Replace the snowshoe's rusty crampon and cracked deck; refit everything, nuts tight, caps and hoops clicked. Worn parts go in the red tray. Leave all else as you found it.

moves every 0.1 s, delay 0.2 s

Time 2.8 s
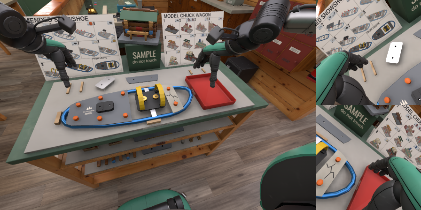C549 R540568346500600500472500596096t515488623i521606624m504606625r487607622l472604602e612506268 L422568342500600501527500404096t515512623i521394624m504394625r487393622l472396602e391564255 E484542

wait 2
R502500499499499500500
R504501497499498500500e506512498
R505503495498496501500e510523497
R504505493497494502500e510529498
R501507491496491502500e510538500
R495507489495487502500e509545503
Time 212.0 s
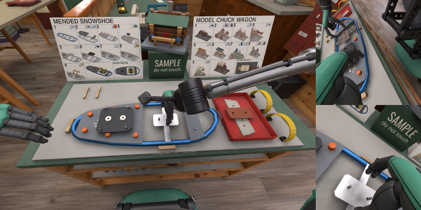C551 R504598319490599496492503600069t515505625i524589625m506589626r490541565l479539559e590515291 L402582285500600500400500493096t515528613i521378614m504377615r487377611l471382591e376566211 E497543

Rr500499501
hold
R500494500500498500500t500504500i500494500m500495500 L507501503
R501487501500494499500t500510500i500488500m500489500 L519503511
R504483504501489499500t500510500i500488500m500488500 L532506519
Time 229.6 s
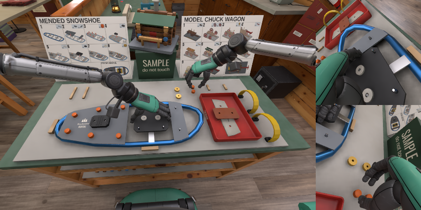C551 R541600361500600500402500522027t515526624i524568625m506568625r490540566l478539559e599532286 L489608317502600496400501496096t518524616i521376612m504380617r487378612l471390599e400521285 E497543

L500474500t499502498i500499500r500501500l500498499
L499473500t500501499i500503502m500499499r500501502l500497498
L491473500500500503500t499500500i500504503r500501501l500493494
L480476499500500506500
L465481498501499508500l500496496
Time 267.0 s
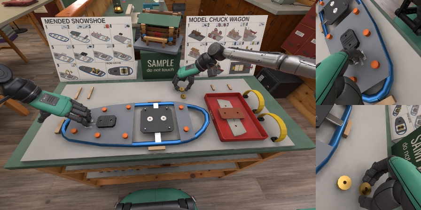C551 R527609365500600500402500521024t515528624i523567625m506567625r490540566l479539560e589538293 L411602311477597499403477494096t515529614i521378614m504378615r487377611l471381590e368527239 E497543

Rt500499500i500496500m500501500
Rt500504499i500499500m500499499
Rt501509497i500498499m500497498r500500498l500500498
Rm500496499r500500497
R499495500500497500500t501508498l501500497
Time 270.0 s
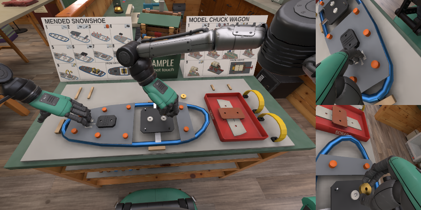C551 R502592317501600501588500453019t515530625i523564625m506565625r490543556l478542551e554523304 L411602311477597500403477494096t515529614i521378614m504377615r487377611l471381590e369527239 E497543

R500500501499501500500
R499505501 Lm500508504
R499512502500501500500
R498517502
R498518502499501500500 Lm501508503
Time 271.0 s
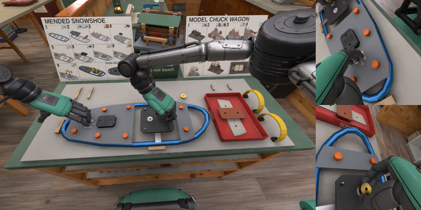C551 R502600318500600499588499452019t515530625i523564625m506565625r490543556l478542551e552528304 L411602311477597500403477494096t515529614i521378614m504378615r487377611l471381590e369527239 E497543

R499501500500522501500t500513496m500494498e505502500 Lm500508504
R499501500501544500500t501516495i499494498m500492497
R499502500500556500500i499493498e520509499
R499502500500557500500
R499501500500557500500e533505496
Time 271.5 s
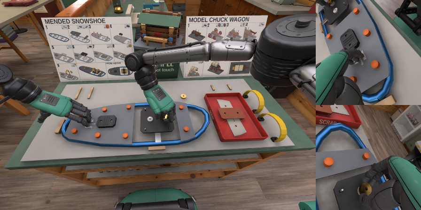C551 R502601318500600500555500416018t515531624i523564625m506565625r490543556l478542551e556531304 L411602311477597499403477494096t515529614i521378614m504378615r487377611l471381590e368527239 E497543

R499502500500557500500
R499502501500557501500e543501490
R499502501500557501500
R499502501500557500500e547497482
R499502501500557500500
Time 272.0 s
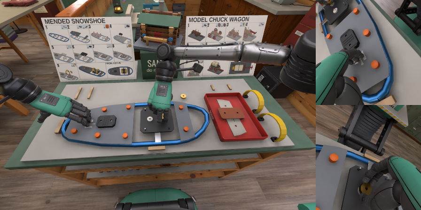C551 R502601318500600500459500409018t515531624i524564625m506565625r490543556l478542551e576532300 L411602311476597500403476494096t515529614i521378614m504378615r487377611l471381590e368527239 E497543

R499502502500558501500e543490476 Lm501507504
R499502502500557501500 Lm501507505
R499502502500551501500e527480479
R499502502501545500500 Lm502507504
R499502503501540500500
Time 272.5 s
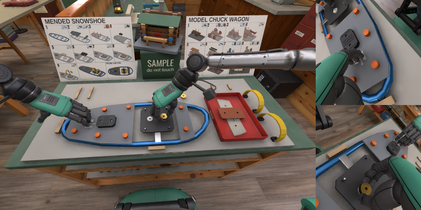C551 R502600318500600499402500482018t515531624i524564625m506564625r490543556l478542551e595526289 L411602311476597500403476494096t515529614i521378614m503377615r487377611l471381590e368527240 E497543

R500502503501535500500
R500502502500531500500e496476496
R500502502500529500500e502494497 Lm502508504
R499503501500530500500e508517499 Le500498504
R499503501500537499500e509537502
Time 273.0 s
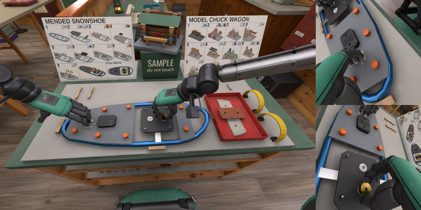C551 R502600318500600499409501541018t516530624i524563625m506564625r490543556l478542551e596514286 L411602311477597500403477493096t515529614i521378614m504377615r487377611l471381590e369527239 E497543

R500503502500544499500e501539507
R500503502501551500500
R500502502501555499500e470515524 Lm502508503
R500502502501557499500
R500502502501557499500e451507529
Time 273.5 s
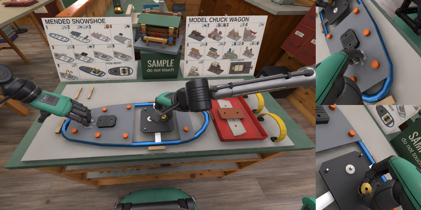C551 R502600318500600499465501594018t515530624i524563625m506564625r490543556l478542551e593528291 L411602311477597500403477493096t515529614i521378614m504377615r487377611l471381590e368527239 E497543

R500502502501557499500e447505525
R500502502500557498500e448508521
R500502501500557498500e449498516 Lm501508504
R500502501500557498500e449484511
R500501501501557498500e452472505
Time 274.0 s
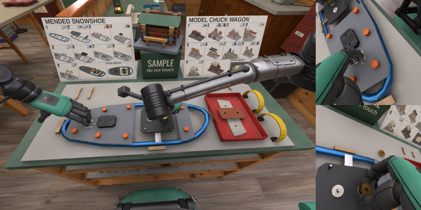C551 R502600318499600499560501580018t514530624i523562625m506564625r490543556l478542551e569530302 L411602311476597500403476493096t515529614i521378614m505378614r487377611l471381590e369527239 E497543

R500501501501556499500e463484502
R500501500500540499500 Lm500508505
R500501500
R500501500499504500500
hold
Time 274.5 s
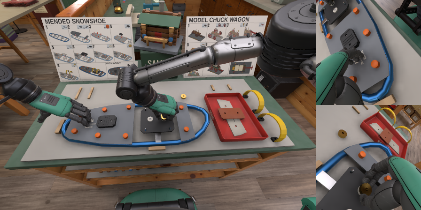C551 R502601318500600500598500518018t514530624i523562625m506564625r490543556l478542551e554525304 L411602311477597500403477494096t515529614i521378614m505378615r487377611l471381590e369527239 E497543

R500501500t502514496i499496499m500494498
Rt501506498i500498499m500497499
R500501500500499500500t500499500i500501500m500501500
Rt500499500i500501500 Lm500507504
R500501500500497500500t500499500i500502500m500502500
R500501501500482500500t500498500i500502500m500502500
R500500502500462500500t500495500i500505500m500504500r500500501e512486497
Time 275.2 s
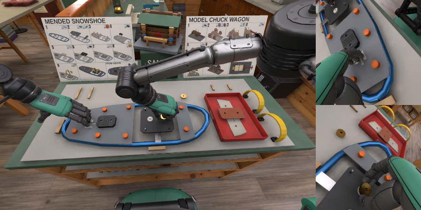C551 R502601318500600499598501519022t514528624i524564625m506566625r490543556l478542551e554524304 L411602311477597500403477494096t515529614i521378614m504378615r487377611l471381590e368527239 E497543

R500500501500449500500r500497503l500500503
R500500500500445500500t501497500r500498506l501498505e526478492 Lm500507503
R500500500500444500500t501499500r500499504l501497504 Lm500507503
R500499501500444500500t501500500r500500503l501498504
R500500500499444500500t500501500r500500502l500499504e546488483
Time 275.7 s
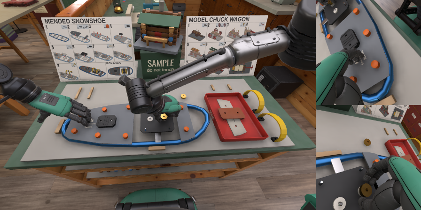C550 R502602318500600500559500581031t514523624i524569625m506570625r490540560l478540555e565516301 L411603311477597499403477494096t515529614i521378614m504378615r487377611l471381590e369527239 E497543

R500500501499444501500r500500502l500500503 Lm500506504
R500500500499444501500r500500502
R500499501499444501500r500500502e547505475
R500500501499447501500r500500502
R500500502499452502500r500500502e516487484
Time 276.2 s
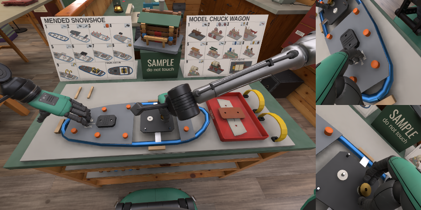C551 R502601317501600499464501593031t515524624i524569625m506570625r490540564l478539559e589513290 L411602311477597500403477494096t515529614i521378614m504378615r487377611l471381590e368527239 E497543

R499500502500459502500 Lm500506503
R499499503500469502500
R499499503500477501500
R499499504500481501500e495496501
R499499503500481500500e512522502
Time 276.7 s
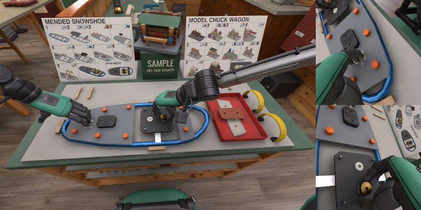C551 R502602317500600499411501545031t515524624i524569625m506570625r490540566l478539559e589504286 L411602311477597499403477494096t515529614i521378614m504378615r487377611l471381590e369527239 E497543

R500501500499481500500
R500501500499475500500e521549502 Le501497504
R499501500500465500500e515558505
R500501500500457501500
R499500500499451501500 Lm500505504
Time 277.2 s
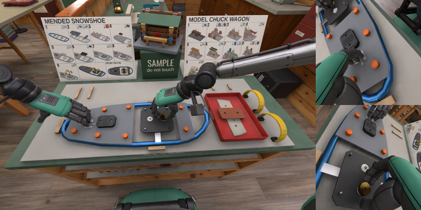C551 R502601318501600499400501508031t515524624i524569625m506570625r490540566l478539559e596522288 L411602311477597500403477494096t515529614i521378614m504378615r487377611l471381590e368527239 E497543

R498500501499446500500
R498500501500443500500e461512524
R498500501500443500500
R498500501500443500500e452502521 Lm500505503
R498501500500443499500
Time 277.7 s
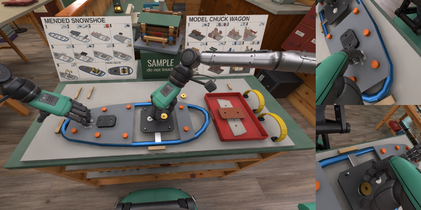C551 R502601318499600500433499426031t515524624i524569625m506570625r490540566l478539559e582533297 L411602311477597500403477494096t515529614i521378614m504378615r487377611l471381590e369527239 E497543

R499500501500444499500e452494514
R499500501501444499500e455490510
R499500502501443499500
R500500502501443499500e466491504
R500501501501443499500
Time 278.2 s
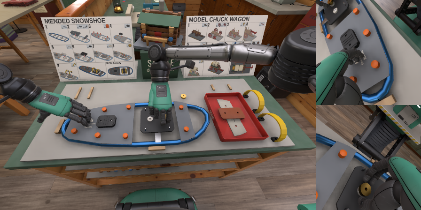C551 R502601318498600499525499403031t515524624i524569625m506570625r490540566l478539559e560532304 L411602311477597500403477494096t515529614i521378614m504378615r487377611l471381590e369527239 E497543

R500500502502447499500e482486500
R500500502502466498500
R500500502502486498500
R500500501501497499500
Lm500505503
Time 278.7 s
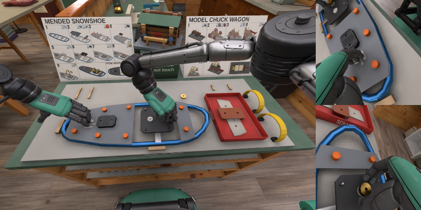C551 R502601318500600499587500451031t515524624i524569625m506570625r490540566l478539559e552528304 L411602311477597500403477494096t515529614i521378614m504378615r487377611l471381590e369527239 E497543

Rt500503500i500498500m500498500
R499501501500501500500t500505500i500496500m500495500
Rt500505500
R500500501500502500500t500505500i500496500m500495500
R500500501500505500500t500499500i500496500m500495500
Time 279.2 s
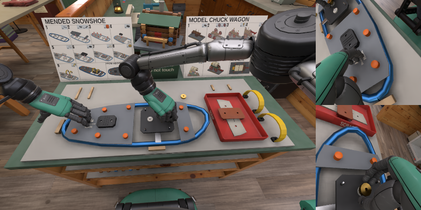C551 R502601318500600499587500451024t515527624i524567625m506567625r490540566l478539559e552528304 L411602311477597500403477494096t515529614i521378614m504378615r487377611l471381590e369527239 E497543

R500500501500522500500t500499500i500496500m500501500
R499500500500541500500i500498500e512508500
R499501501500552500500t501510498i499498499m500495498r500500499
R499501501500555500500t502518495i499494498m500490497r500500497l501500497e525507498
R499501500500556500500t502518495i499493498
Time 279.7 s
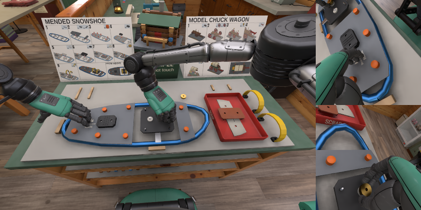C551 R502601318500600500562500421022t515527625i524563625m506566625r490540566l478539559e557531304 L411602311477597500403477494096t515529614i521378614m504378615r487377611l471381590e368527239 E497543

R499500500500556500500t502519494i498491497m499489496r500500497e538503493
R499501500500556500500t501520494r500500497l501500498
R499501501500556500500t501520493i498491497l501500498e545498486 Lm500504503
R499501501500556500500t501521493r500500497l500500498
R499501501500556500500t501522492i498490497m500490496l500500498e545493479
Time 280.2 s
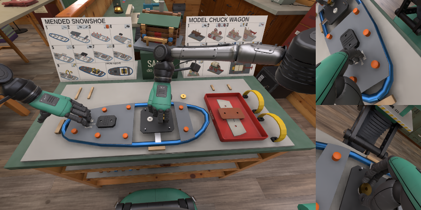C551 R502601318500600500467500405018t516530624i524563625m506563625r490540562l479539556e576532300 L411602311477597500403477494096t515529614i521378614m504378615r487377611l471381590e368527239 E497543

R499501502500556500500i498490497r500501497l500500498
R499501502501555500500l500501498e535484477
R499501502501550500500
R499501503501544500500r500501498l500501499
R499501503501540500500e504469491 Lm500504503
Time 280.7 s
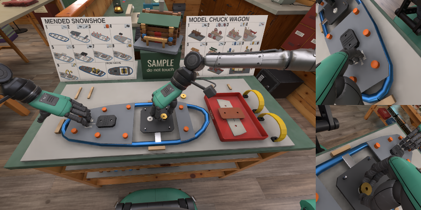C551 R502601318501600500403501475017t516531624i524563625m506563625r490541558l479540552e595526289 L411602311477597500403477494096t515529614i521378614m504378615r487377611l471381590e368527239 E497543

R499500503501535500500
R500501503500530500500t500521493r499501499l500501499e496474496
R500501502500528500500e500496498
R499502502500530499500e508519499 Le501496504
R499502502500537499500e509538502 Lm501504503
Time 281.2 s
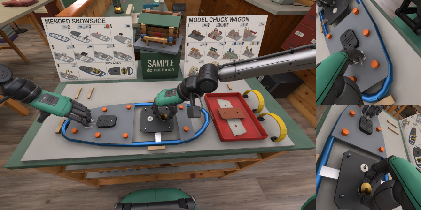C551 R502601318500600499407500537017t516531624i524563625m506563625r490542556l478541551e596514286 L411602311477597500403477494096t515529614i521378614m504377615r487377611l471381590e369527239 E497543

R500501503500544499500e503539506
R500501503501550499500 Lm501504503
R500501503501554499500e471513523
R500501503501556499500
R500501503500557499500e450506529
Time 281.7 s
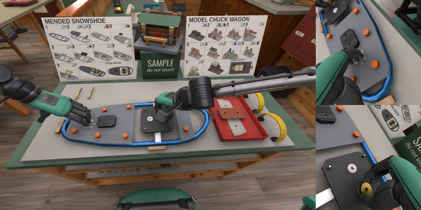C551 R502601318500600499456501590017t515530624i524562625m506563625r490542556l478542551e593529291 L411602311477597500403477494096t515529614i521378614m504377615r487377611l471381590e369526239 E497543

R500501502500557498500e446505526 Lm501505503
R501501502500557498500e448507521
R501501501500557498500e449498516
R501500501500557498500e449482511
R501500501499557498500e452470505
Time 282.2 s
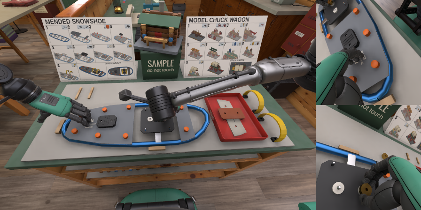C551 R502601318498600500552501586018t514530624i524562625m506563625r490542556l478542551e569531302 L411602311477597500403477494096t515529614i521378614m504377615r487377611l471381590e369527239 E497543

R501500501499556498500e463482502
R501500501500539499500
R501500500499517499500
R501500500499504500500t503523492i498492497r500501500
Lm500505504
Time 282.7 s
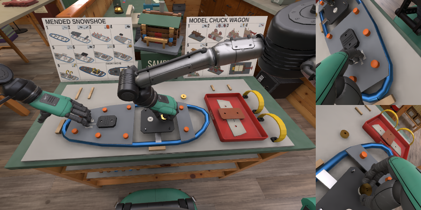C550 R502602318500600501598500519017t513530624i524561625m506563625r490542556l478542551e555525304 L411603311477597499403477494096t515529614i521378614m504377615r487377611l471381590e369526239 E497543

hold
Rt503519494i499493498m500491497
Rt501508498i500497499m500496499
R500500500499499499500t500499500i500501500m500501500
Rt500499500
R500500500499497500500t500499500i499502500m500502500 Lm500505503
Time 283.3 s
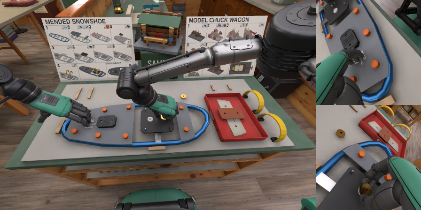C551 R502602318500600500598500518020t513528625i524562625m506564626r490543556l478542551e554525304 L411602311477597499403477494096t515529614i521378614m504377615r487377611l471381590e369526239 E497543

R500500500499482500500t500499500i500502500m500502500
R500500501499462500500t500496500i500505500m500505500
R500500501499449500500t501495500i500505501r500500503l500499501e521481495
R500500500499445500500r500499504l501498505
R500500500500444500500t501499500i500502500m501501500r500498507l500499504e534481490
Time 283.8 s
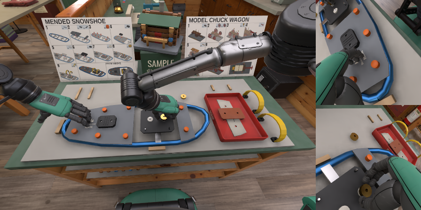C551 R502601318500600499580500559030t514524625i524568625m506569625r490543557l478541551e559521303 L411602311477597499403477494096t515529614i521378614m504378615r487377611l471381590e369526239 E497543

R500500500500444501500t501501500l500499503
R500500501499444501500r500500503l501498503e545485482
R500501501499444501500r500500502l501499503
R499501500499444501500r500500502
R499500500499444501500e548505475
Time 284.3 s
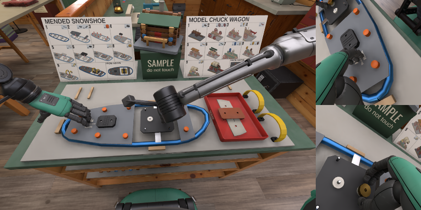C551 R502601318500600499493501600031t515523625i523569625m507570625r490541564l479538557e579513295 L411602311477597499403477494096t515529614i521378614m504378615r487377611l471381590e369526239 E497543

R500500501499448501500r500499501l500500501
R501500502500453501500r500499501l500500501e517489484
R500498502500459502500l500500501
R499498502499469502500
R499500503499477501500
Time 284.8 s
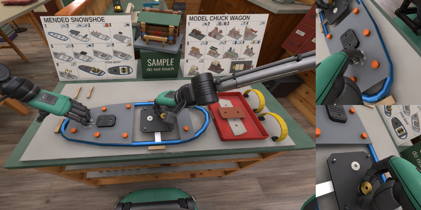C551 R502601317501600500418501557031t515523625i523569625m507570625r490540566l478539559e592509286 L411602311476597499403476494096t515529614i521378614m504378615r487377611l471381590e368526239 E497543

R499500504500481500500e496496501
R499500504500481501500e513523502
R500501501499480501500e524539501 Lm500505503
R499500500500475500500e521548502 Le501497505
R499501499500466500500e515555504
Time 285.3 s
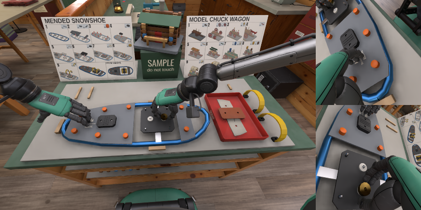C551 R502601318500600499403500523031t515523625i523569625m507570625r490540566l478539559e593511287 L411602311477597499403477494096t515529614i521378614m504377615r487377611l471381590e369526239 E497543

R499500501500459500500
R500501501499452501500 Lm500504503
R498500500499447501500
R498500500499444501500e462514524
R498500501500443500500
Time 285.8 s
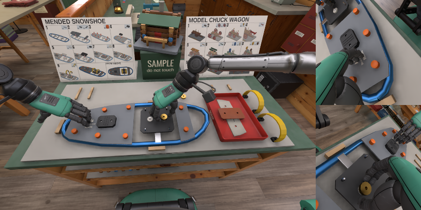C551 R502601318500600499413500451031t515523625i523569625m507570625r490540566l478539559e591532293 L411602311477597499403477494096t515529614i521378614m504378615r487377611l471381590e369526239 E497543

R499500501500443500500e452504522
R499500501500443499500
R499501501501444499500e452494514
R499501501501444499500e455490510
R500500502501443499500
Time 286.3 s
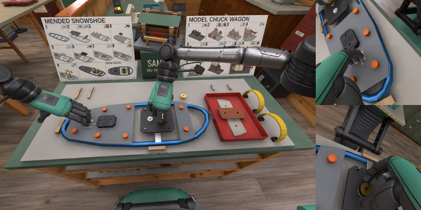C551 R502601318499600499494499400031t515523625i523569625m507570625r490540566l478539559e568534302 L411602311477597499403477494096t515529614i521378614m504378615r487377611l471381590e369526239 E497543

R500500502501443499500e466492504
R500500502501443499500 Lm500504503
R500500502502446499500e479487501
R500500501502463499500
hold
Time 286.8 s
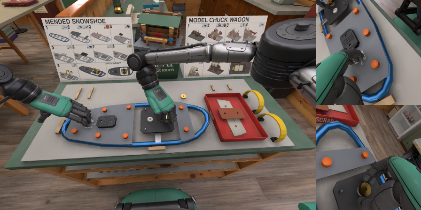C551 R502601318499600498580500440031t515523625i523569625m507570625r490540566l478539559e554530304 L411602311477597499403477494096t515529614i521378614m504378615r487377611l471381590e369526239 E497543

R500500502501497499500
hold
Rt500503500i500499500m500497500
Rt500506500i500496500m500495500
R500500501500501500500t500506500m500495500
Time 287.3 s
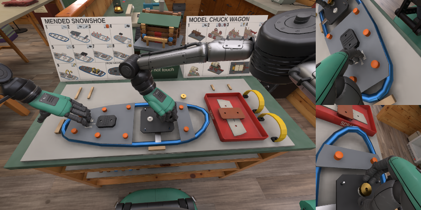C551 R502601318500600499588500452030t515524625i523569625m507569625r490540566l478539559e552528304 L411602311477597499403477494096t515529614i521378614m504378615r487377611l471381590e369526239 E497543

R500500501500502500500t500506500i500496500m500494500
R499500501500504500500t500500499i500496500m500499499
R499500500500520500500i500496500m500500499
R499501500500539500500t500502499i500501500m500498499e510508500
R499501501500552500500t501510498i499498499m499494498r500500499
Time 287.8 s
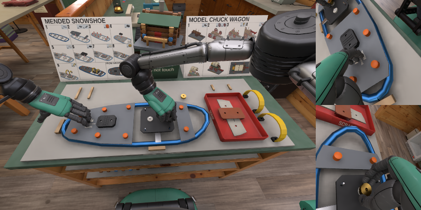C551 R502601318500600500581500442022t515528624i524564625m507566625r490540566l478539559e553529304 L411602311477597500403477494096t515529614i521378614m504377615r487377611l471381590e369526239 E497543

R499501501500555500500t502517496i499494498m499492497r500500497l501501498e524507498
R500501501500556500500t503521494i499490497m499490496
R500500501500556500500t503522493i499489497m500489496r500500497l501501497e537503494
R500500500500557500500i498488496r500500497
R500501500500557500500t504522492l500500498e547498486
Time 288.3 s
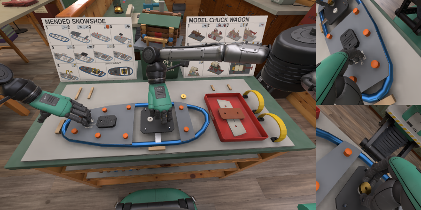C551 R502601318500600500500500400018t514531624i524564625m506563625r490540563l479540557e566533303 L411602311477597499403477494096t515529614i521378614m504377615r487377611l471381590e369526239 E497543

R500501501500557501500r500500497l500500498
R500501501500556501500l500500498e546493479
R500501501500556500500r500501497l500501498
R500501501501556500500
R499501500501551501500r500501498l500501498e528482479
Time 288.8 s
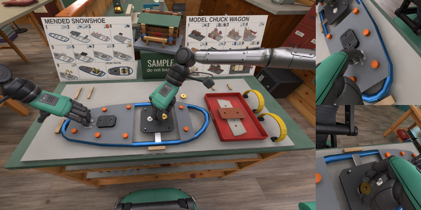C551 R502601318501600499415500447017t515531624i524564625m507563625r490540559l479540554e588530294 L411602311477597499403477494096t515529614i521378614m504378615r487377611l471381590e368526239 E497543

R499501501501544501500e515473485
R499501501500540500500e502462491
R499500502500535500500r500501499l500501499 Le501497504
R500500501500529500500e489468497
R499501500500526500500e497489498
